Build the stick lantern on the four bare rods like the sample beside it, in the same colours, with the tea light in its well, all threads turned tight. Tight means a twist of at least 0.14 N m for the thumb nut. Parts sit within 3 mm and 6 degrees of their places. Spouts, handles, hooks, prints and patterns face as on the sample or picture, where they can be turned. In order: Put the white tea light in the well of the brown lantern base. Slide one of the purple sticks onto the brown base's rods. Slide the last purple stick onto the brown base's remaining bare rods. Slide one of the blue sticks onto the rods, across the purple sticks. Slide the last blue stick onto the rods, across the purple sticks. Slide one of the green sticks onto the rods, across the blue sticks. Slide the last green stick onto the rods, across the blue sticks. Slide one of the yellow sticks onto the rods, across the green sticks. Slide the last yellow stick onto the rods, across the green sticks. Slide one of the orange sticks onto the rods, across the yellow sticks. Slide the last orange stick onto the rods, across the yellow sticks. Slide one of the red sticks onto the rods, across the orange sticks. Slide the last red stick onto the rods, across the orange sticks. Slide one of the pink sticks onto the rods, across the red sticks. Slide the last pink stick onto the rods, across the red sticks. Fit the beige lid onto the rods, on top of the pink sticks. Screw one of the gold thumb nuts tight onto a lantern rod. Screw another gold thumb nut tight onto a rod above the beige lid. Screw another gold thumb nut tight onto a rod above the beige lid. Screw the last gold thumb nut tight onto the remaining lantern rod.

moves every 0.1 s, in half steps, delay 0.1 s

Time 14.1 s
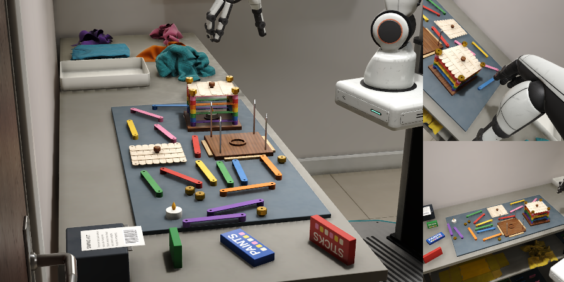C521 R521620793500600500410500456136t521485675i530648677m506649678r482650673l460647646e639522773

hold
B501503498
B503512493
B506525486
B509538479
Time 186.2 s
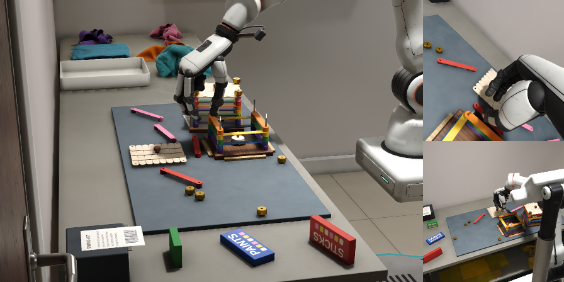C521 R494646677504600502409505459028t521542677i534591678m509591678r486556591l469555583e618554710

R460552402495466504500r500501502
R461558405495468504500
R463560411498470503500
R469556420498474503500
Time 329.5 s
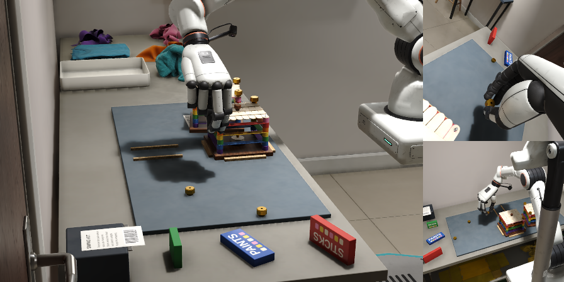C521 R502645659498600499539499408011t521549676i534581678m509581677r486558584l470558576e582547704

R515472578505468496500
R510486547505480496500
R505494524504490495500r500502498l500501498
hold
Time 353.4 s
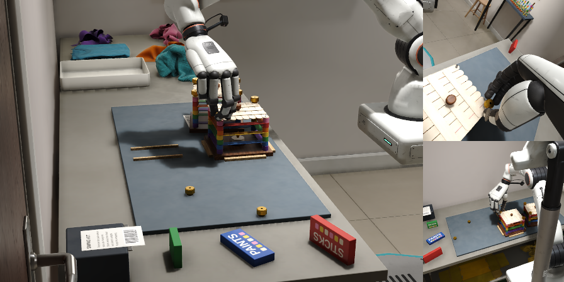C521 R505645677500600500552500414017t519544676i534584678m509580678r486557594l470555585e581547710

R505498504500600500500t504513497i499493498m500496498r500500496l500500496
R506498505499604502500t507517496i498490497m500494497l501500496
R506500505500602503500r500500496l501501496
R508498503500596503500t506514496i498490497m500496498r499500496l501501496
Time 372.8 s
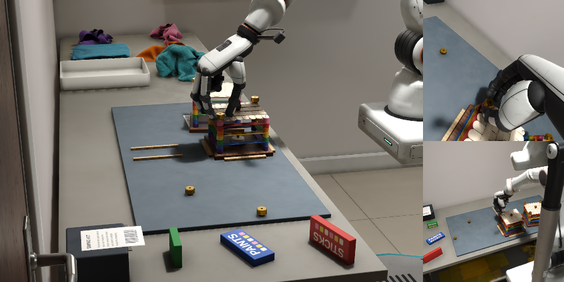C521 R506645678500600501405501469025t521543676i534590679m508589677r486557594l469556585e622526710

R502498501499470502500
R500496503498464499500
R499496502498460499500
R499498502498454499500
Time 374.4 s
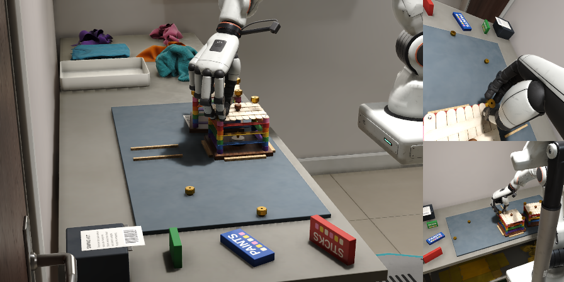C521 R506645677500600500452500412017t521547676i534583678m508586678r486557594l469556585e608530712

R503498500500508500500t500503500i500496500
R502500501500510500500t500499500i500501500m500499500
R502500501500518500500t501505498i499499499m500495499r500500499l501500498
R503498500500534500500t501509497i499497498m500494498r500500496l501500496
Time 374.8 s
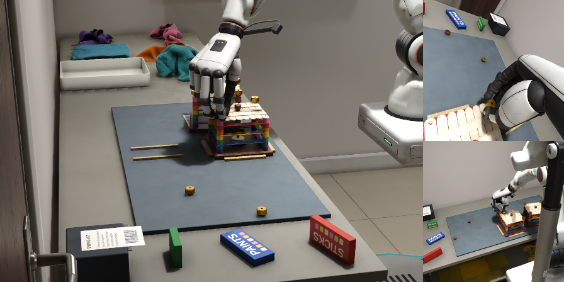C521 R506645677500600500445500416015t521548677i534582678m508587678r486557594l469556585e610529712

R503498500500546500500t502511497i499495498
R503498500502548501500t502512497i499495499m500494498r500500496l501501496
R500496500500544503500t504513496m500493497r500500496l501501496
R500496500500538503500t505515496i499495499m500491497r500500496
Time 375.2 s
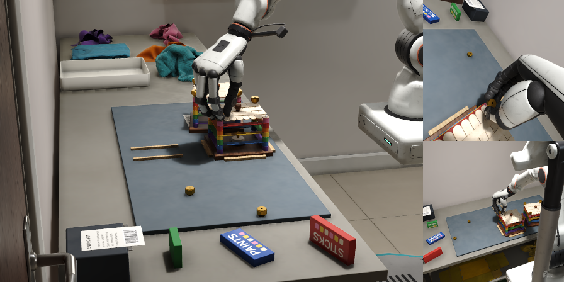C521 R506645677501600500422501438012t519550676i533580677m509587678r486557589l470557580e616527711

R500498503502534501500t505513497i499497499m500492497r500501496l500501497
R500498503502530501500t503509498i500499499m499493497r499501496l500501497
R499498502502524501500t504510497m499491496r499501496l500501497
R499498502502514501500t504511496i499498499r499501496l500501497
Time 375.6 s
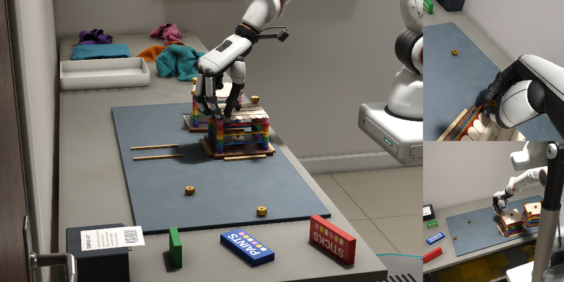C521 R506645676500600500409500458011t520551676i533578677m509588678r486558584l470558576e621526710

Rt504513496m499489496l500501497
Rt505515495i499497499r500502498l500501498
Rm499489495
Rt506519494i499495499m499487495r500502499
R499498504500502500500t507531488i498489496m499481491
R499498504500504500500t508537485i497487495m499478490
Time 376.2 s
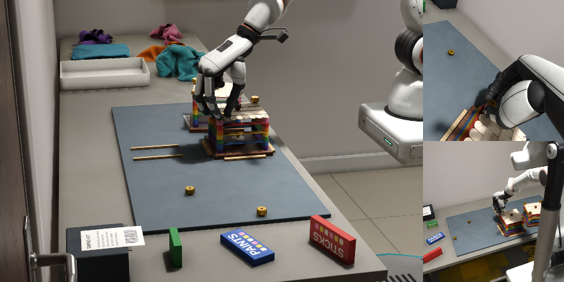C521 R506645676500600500408500462011t520550676i533578677m509587678r486560580l469559573e622526710

Rt508537484m499478489r499501500
R499498504500504500500t508537484i497488495m499477489r499501499
R499500504500506500500
R501500506500508500500
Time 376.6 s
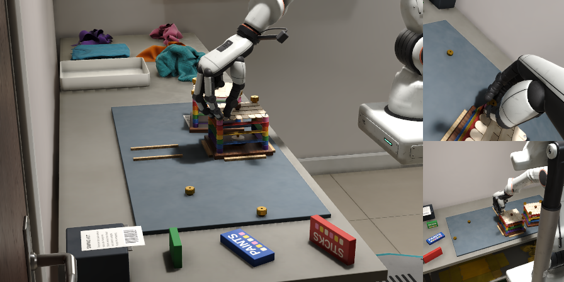C521 R506644676500600500407500464009t520552675i533576676m508587678r485560580l469560573e622526710

R501500506501514498500
R499500504501518498500
R499500504500522500500
R499500504500526500500
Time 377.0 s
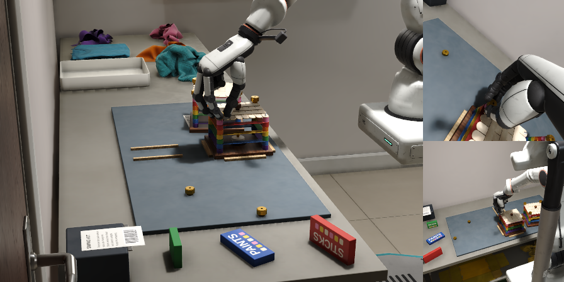C521 R506644676500600500404500472009t518552675i533576676m509587678r485561579l469560572e623526709

R499500504501526498500
R499500504501522498500t512537484i498490496m499475488
R499500504501520498500
R501500506500522500500
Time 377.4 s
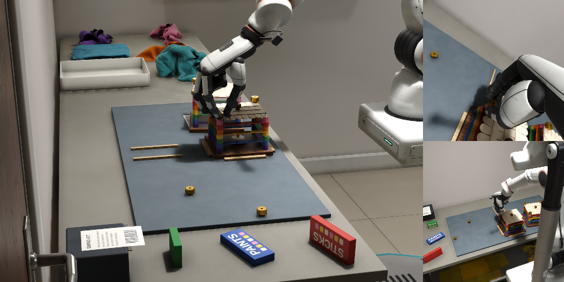C521 R506644676500600499401500488009t516552675i533575676m509588678r485561579l469560572e623525709

R501500506502518501500t514537484m497474487
hold
R499500504501504498500
Rt515537484
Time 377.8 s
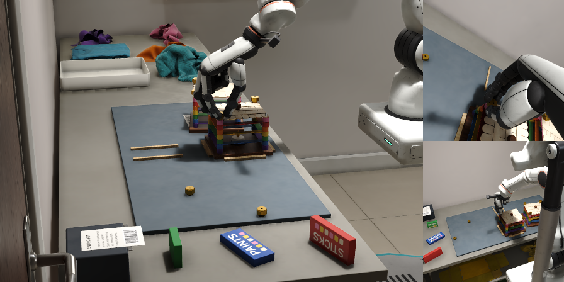C521 R506644676499600500400499498008t516552675i533575676m509588678r485561579l469560572e624525708

hold
Rt508519494i499495498m499487495
Rt499500500i500499500m500499500
Rt500499500i500501500m500501500
Rt501499500i500502500m500502500
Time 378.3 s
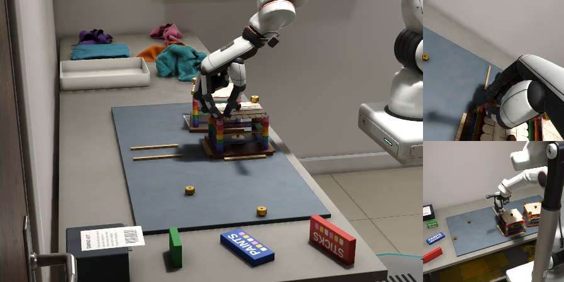C521 R506644676500600500400500499010t515550676i534575676m508588679r485561579l469560572e623526708

Rt501499500i500503500m500502500
Rt501499500i500503500m500503500
Rt503493500i501512501m500505500r500500504l501497503
Rt505492500i501514501m501503499r500498505l500498504
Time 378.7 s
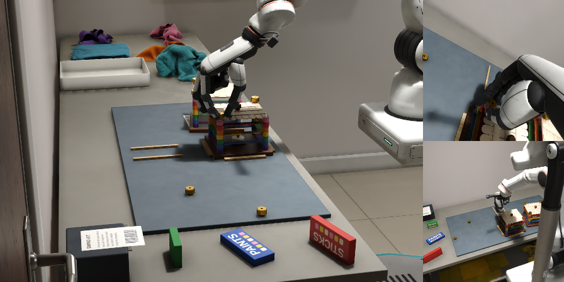C521 R506644676500600500400500499016t516548676i534579676m508591678r485561580l469560572e623526708

Rt505494500i500515501m501500499r500497510l501497508
Rt503498501i499505501m500498500l500500505
Ri499500501m500498500r500500505l501499503
Ri499497500r500500503l501500502
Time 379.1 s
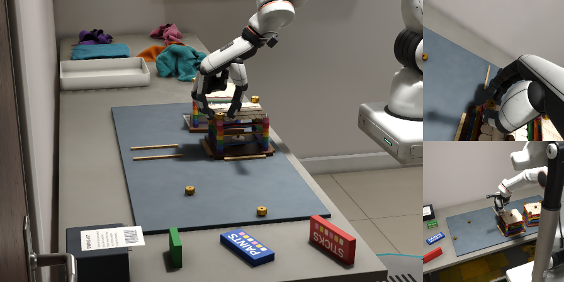C521 R506644676500600500400500500031t521541676i534594678m509592678r485558589l469557580e623526708

Rt500501500r500500503l501500502
Ri500499500l501500502
Rr500499502l500500502
R502496501t500495500i500505500m500505500l500500502
R502494501l501499502
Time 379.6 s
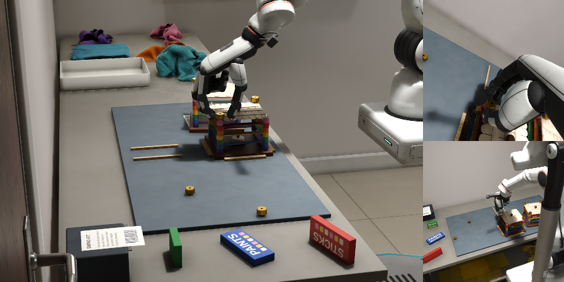C521 R506644676500600500400500499029t521542677i534591678m509592678r486557593l469556583e623526708

R502488501500494500500
R502484501500482500500
R500482503500472500500
R500482503500470500500
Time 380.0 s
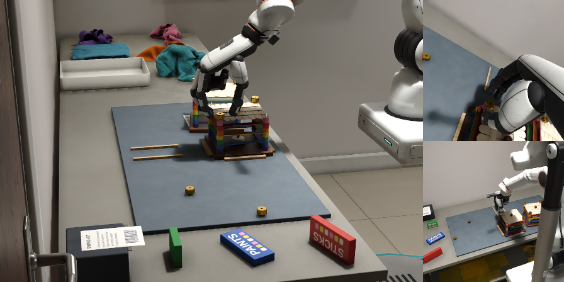C521 R506643676500600500400500493038t521537677i534596678m509596678r486557594l470555584e624525709

R500484503498472499500
R502484501498472499500
R502484501500470500500
R497488490499474502500
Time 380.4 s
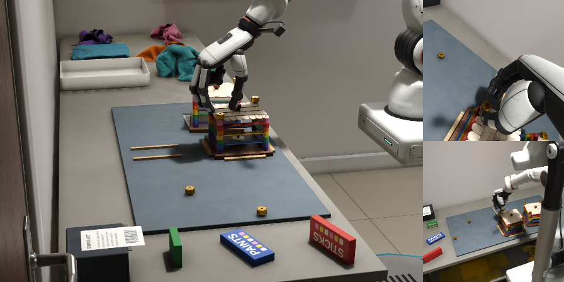C521 R506639676501600501404501472039t521536677i534596678m509596678r486557594l470555584e625525710

R491498471497482500500
R484514441498484499500
R473530411500478500500
R468546395500474500500
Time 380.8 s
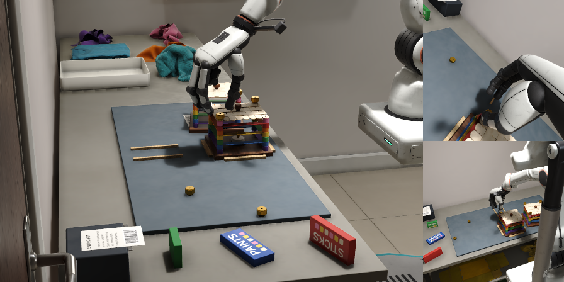C521 R504639670500600500410500457039t521536677i534596678m509596678r486557594l470555584e620526709

R467554389497472500500
R469554390497472500500
R469554390498472503500
R469556390498472503500
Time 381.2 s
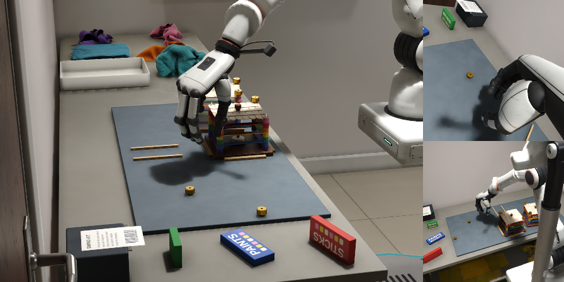C521 R496650647501600502421502439039t521536677i534596678m509596678r486557594l470555584e603533700

R467558392496472502500
R473550411496478502500
R482538443496486502500
R492520470496492502500
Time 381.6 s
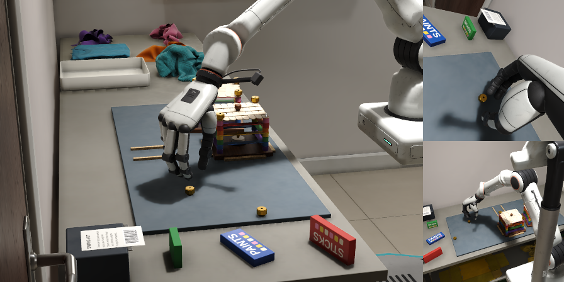C521 R489663625501600502434502425039t521536677i534596678m509597678r486557594l470555584e588546690

R497508490
hold
hold
hold
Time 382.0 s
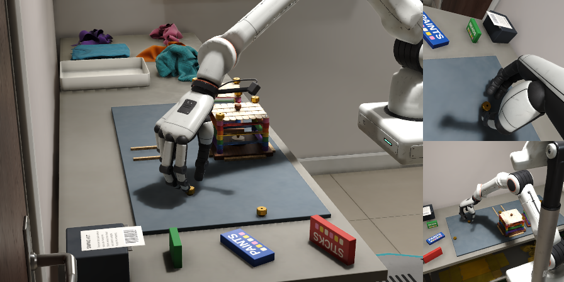C521 R488666620500600501437501422039t521536677i534596678m509597678r486557594l470555584e585549687

hold
hold
R500496503
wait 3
R500512503t501505500i500498500m500497500
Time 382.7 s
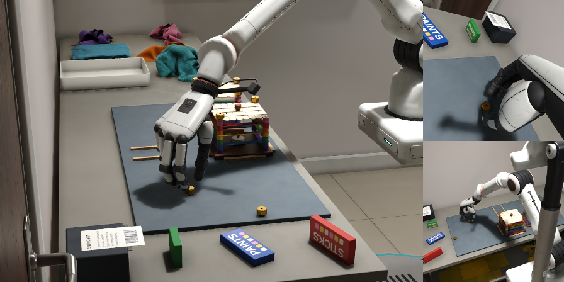C521 R488666620500600501437501422039t521536677i534596678m509597678r486557594l470555584e585549688

R502524504499500502500t501507500i500496500m500495500
R502526504m500495500
R502518501t500505500i500496500m500495500
R502508501t500504500i500496500m500495500
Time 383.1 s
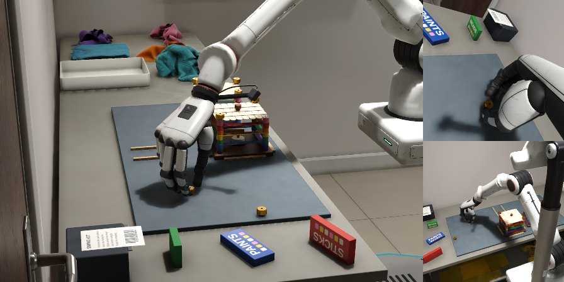C521 R488670621500600500437500422029t522542677i534593678m509592678r486557594l470555584e584550687

Rt499504500i500496500m500495500
Rt500505500i500496500m500495500
Rt500505500i500496500m500495500
R500494503t500505500i500496500m500495500
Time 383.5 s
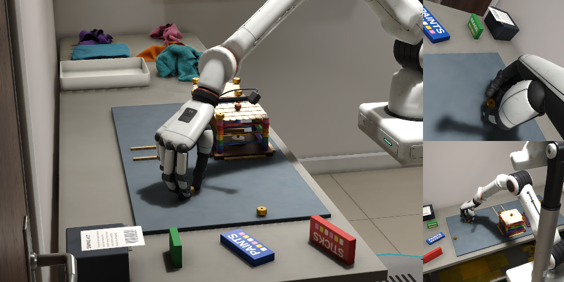C521 R488671621500600500437500422019t521547677i534588678m509586678r486557594l470555584e584550687

R500488503t500500499i500496500m500499500
R502480507i500495500m500500499
R503472517500494500500t500504499i500499500m500498499
R505460541498486499500t501512498i499498499m500495498r500501498l500500499
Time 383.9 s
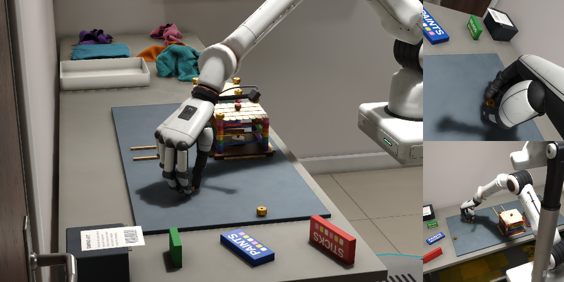C521 R488669621499600500437500422016t522547677i534584678m509584678r486557594l470555584e584549687

R507450565498478499500t501518496i499496498m499492498r500500496l501500496
R512446588500468500500t501517495i499493498m499491497r500500496
R515448605501462498500t501517495i499492497m499490496r500500496l501501496
R515446615500460497500t501518494i498491497m500489495r500500496l501501496
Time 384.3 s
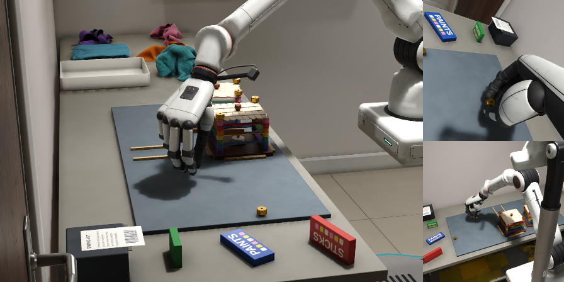C521 R489660633499600500450499413012t522551677i534585678m509584679r486557590l470555581e587544695

R516446618500458497500r500501496
R516446618501456496500r500501496l500501497
R514446617502456497500r500501496l500501497
R514446617502458497500
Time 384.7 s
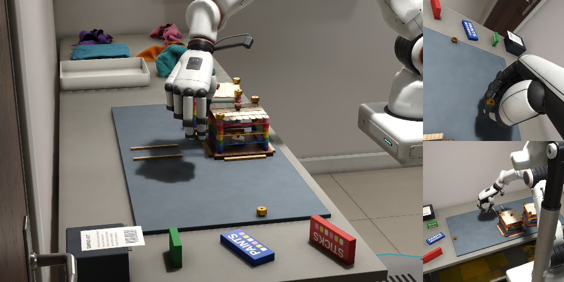C521 R493649658498600499479499402011t522551677i533584678m509583678r486557586l470557577e589541706

R516450618504458495500t500518494r500501496l500501497
R516462621502458494500
R516476621502456494500
R516490618504456495500r499502499l500501499
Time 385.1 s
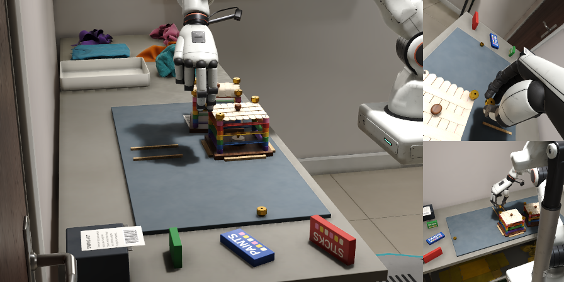C521 R496639682498600499511499401011t522551677i533584678m509583678r486558581l469558574e587542715

R515500608504460495500
R513504581504472495500
R507504552502482497500r500502499
R505502524502490497500
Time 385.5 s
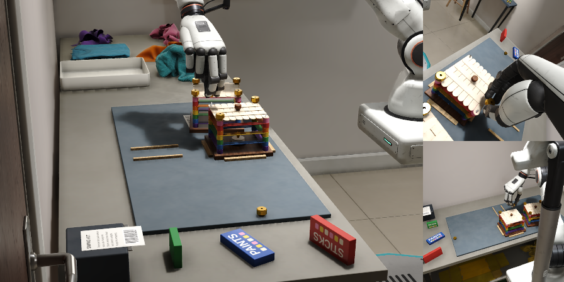C521 R499638705499600499538499407011t522551677i533584678m509583678r486560580l469559573e582547722

hold
hold
R501500498
R502502501
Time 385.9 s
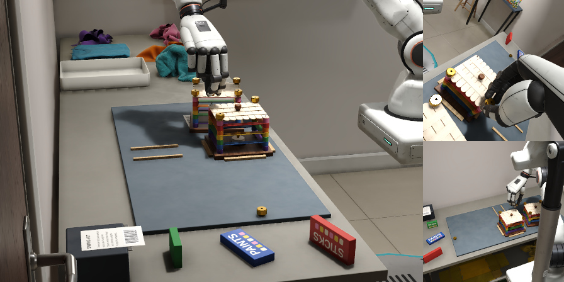C521 R500638708500600499542499409011t522551677i533584678m509583678r486561580l469559573e581548723

R502512501503500500500
R503520500
R501518498
R502512501
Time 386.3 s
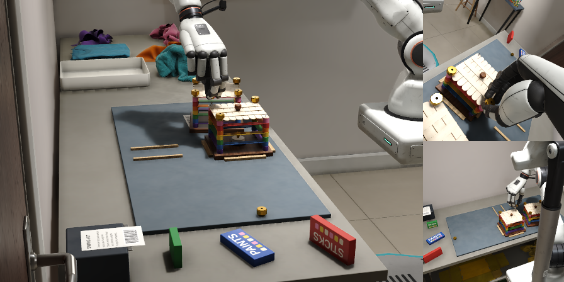C521 R500641708500600501542501409011t522551677i533584678m509583678r486561580l469559573e580549722

R502506501
R503506500
R503506500t499517494m499489495
R503506500
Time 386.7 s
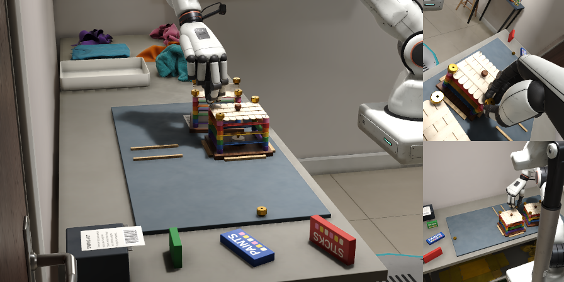C521 R500643708500600501542501409011t522551677i533584678m509583678r486561580l469559573e579549722

R502506501
R502506501
hold
hold
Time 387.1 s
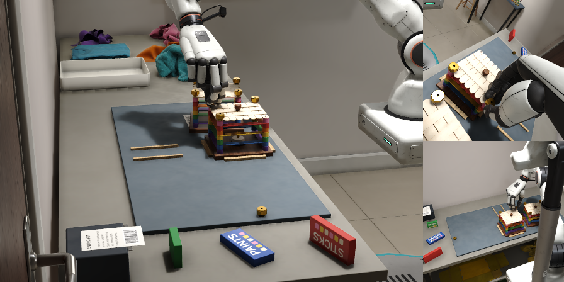C521 R500645708500600501542500409011t522551677i533583678m508583678r486561580l469559573e579550722

R502502501502540501500
R502500501502580501500
R504500501499596502500
R503500502498600503500i499494498m500491496
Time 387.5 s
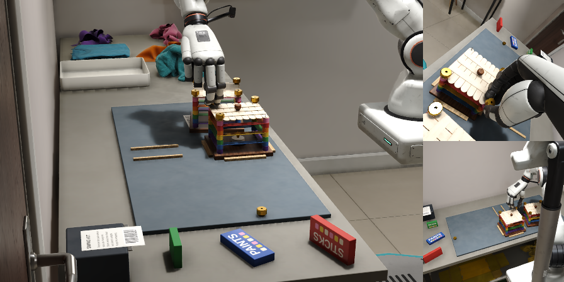C521 R500645708501600501515501401011t522551677i533583678m508582677r486561580l469559573e585545723

R504500501500600503500
R504500501502598504500
R504500501502592504500
R504500501502582504500
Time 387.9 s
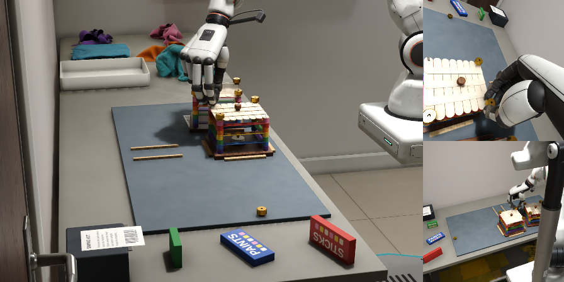C521 R500645707502600500445501417011t522550677i533583677m509582677r486561580l469559573e603533721

R504500501502570504500
R503500500502562504500t499517495
R503500500502550501500
R502500501502542501500
